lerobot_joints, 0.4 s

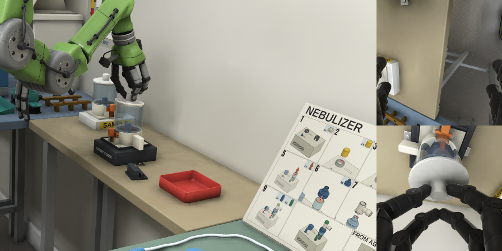R joints -21 -19 70 72 128 131 54, 512 -55 183, 32 4 -95, -12 99 0, 15, tips 18 -16 146, 18 16 146, -18 5 146, -18 -5 146. L joints -10 -22 1 147 136 126 142, 364 146 121, 42 -8 -91, -91 5 -42, 126, tips 18 74 147, 18 -74 147, -18 -74 147, -18 74 147. Torso joints 800. Base. Camera -558 -1338 579, 68 68 -28, 72 -69 9
{"right_j1.pos": -20.7, "right_j2.pos": -19.2, "right_j3.pos": 69.9, "right_j4.pos": 71.8, "right_j5.pos": 127.7, "right_j6.pos": 131.3, "right_j7.pos": 54.0, "right_grip.pos": 12, "right_thumb_x.pos": 18.1, "right_thumb_y.pos": -15.6, "right_thumb_z.pos": 146.4, "right_index_x.pos": 18.4, "right_index_y.pos": 15.6, "right_index_z.pos": 146.2, "right_middle_x.pos": -18.4, "right_middle_y.pos": 5.2, "right_middle_z.pos": 145.9, "right_ring_x.pos": -18.4, "right_ring_y.pos": -5.3, "right_ring_z.pos": 145.9, "left_j1.pos": -10.4, "left_j2.pos": -21.7, "left_j3.pos": 0.7, "left_j4.pos": 146.8, "left_j5.pos": 136.0, "left_j6.pos": 125.5, "left_j7.pos": 142.3, "left_grip.pos": 100, "left_thumb_x.pos": 18.4, "left_thumb_y.pos": 74.0, "left_thumb_z.pos": 146.6, "left_index_x.pos": 18.4, "left_index_y.pos": -74.0, "left_index_z.pos": 146.6, "left_middle_x.pos": -18.4, "left_middle_y.pos": -74.0, "left_middle_z.pos": 146.6, "left_ring_x.pos": -18.4, "left_ring_y.pos": 74.1, "left_ring_z.pos": 146.5, "t1.pos": 799.6, "forward.pos": 0.0, "left.pos": 0.0, "turn_left.pos": 0.0}

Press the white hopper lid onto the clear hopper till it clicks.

{"right_j1.pos": -21.6, "right_j2.pos": -21.5, "right_j3.pos": 66.5, "right_j4.pos": 78.1, "right_j5.pos": 130.2, "right_j6.pos": 124.7, "right_j7.pos": 58.6, "right_grip.pos": 0, "right_thumb_x.pos": 18.7, "right_thumb_y.pos": -3.5, "right_thumb_z.pos": 141.7, "right_index_x.pos": 18.4, "right_index_y.pos": -2.5, "right_index_z.pos": 138.9, "right_middle_x.pos": -18.4, "right_middle_y.pos": -11.3, "right_middle_z.pos": 137.5, "right_ring_x.pos": -18.4, "right_ring_y.pos": 11.3, "right_ring_z.pos": 137.4, "left_j1.pos": -10.3, "left_j2.pos": -21.7, "left_j3.pos": 0.7, "left_j4.pos": 146.8, "left_j5.pos": 136.0, "left_j6.pos": 125.5, "left_j7.pos": 142.3, "left_grip.pos": 100, "left_thumb_x.pos": 18.4, "left_thumb_y.pos": 74.0, "left_thumb_z.pos": 146.6, "left_index_x.pos": 18.4, "left_index_y.pos": -74.1, "left_index_z.pos": 146.5, "left_middle_x.pos": -18.4, "left_middle_y.pos": -74.1, "left_middle_z.pos": 146.5, "left_ring_x.pos": -18.4, "left_ring_y.pos": 74.1, "left_ring_z.pos": 146.5, "t1.pos": 799.6, "forward.pos": -0.1, "left.pos": 0.1, "turn_left.pos": 0.0}
